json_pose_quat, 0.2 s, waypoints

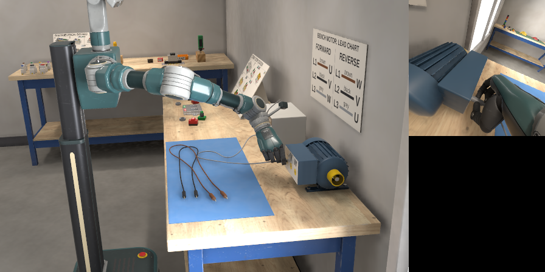R 683 -371 885, 33 0 -94, 2 -100 1, 0, tips 17 36 105, 18 57 108, 6 45 62, -10 43 56, -22 42 51. Base. Camera 299 -1788 1502, 8 94 -33, 99 -9 -4
{"arm": {"position": [0.683, -0.371, 0.885], "rotation": [0.002, 0.986, 0.013, 0.168], "gripper": 0.000, "thumb": [0.017, 0.036, 0.105], "index": [0.018, 0.057, 0.108], "middle": [0.006, 0.045, 0.062], "ring": [-0.010, 0.043, 0.056], "little": [-0.022, 0.042, 0.051]}, "base": [0.000, 0.000, 0.000]}

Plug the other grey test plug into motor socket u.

{"arm": {"position": [0.683, -0.371, 0.884], "rotation": [0.003, 0.986, 0.013, 0.167], "thumb": [0.017, 0.035, 0.105], "index": [0.018, 0.058, 0.108], "ring": [-0.010, 0.042, 0.056], "little": [-0.022, 0.042, 0.050]}}
